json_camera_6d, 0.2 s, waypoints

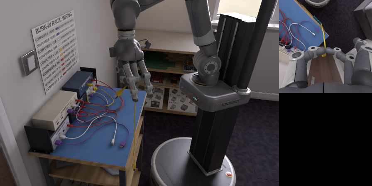R -41 -30 839, 2 90 44, 54 36 -76, 0, tips 0 -12 159, 30 95 176, 0 8 162, -30 95 176. Base. Camera 756, 3 -85 -52
{"arm": {"position": [-0.041, -0.030, 0.839], "rotation": [0.842, -0.256, 0.475, 0.539, 0.360, -0.761], "gripper": 0.000, "thumb": [0.000, -0.012, 0.159], "index": [0.030, 0.095, 0.176], "middle": [0.000, 0.008, 0.162], "ring": [-0.030, 0.095, 0.176]}, "base": [0.000, 0.000, 0.000]}

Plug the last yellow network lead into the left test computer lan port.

{"arm": {"position": [-0.033, -0.077, 0.841], "rotation": [0.873, -0.229, 0.430, 0.487, 0.383, -0.785], "gripper": 0.000, "thumb": [0.000, -0.006, 0.155], "index": [0.030, 0.095, 0.176], "middle": [0.000, -0.003, 0.156], "ring": [-0.030, 0.095, 0.176]}, "base": [0.000, 0.000, 0.000]}
